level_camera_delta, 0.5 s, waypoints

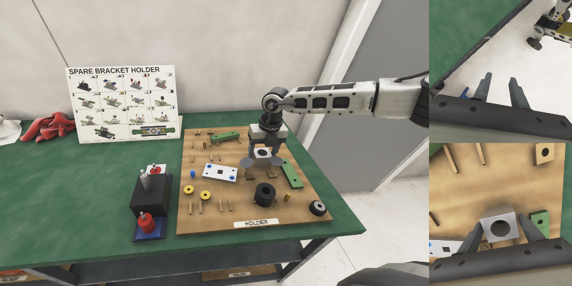R 168 410 419, 0 100 0, 100 0 7, 72. L -495 278 2, 0 100 0, 69 0 -73, 36. Base. Head -20 40. Camera 1256, 0 65 76, 100 0 0

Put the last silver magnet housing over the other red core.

R500481500500500500476 L500500500 B500500500
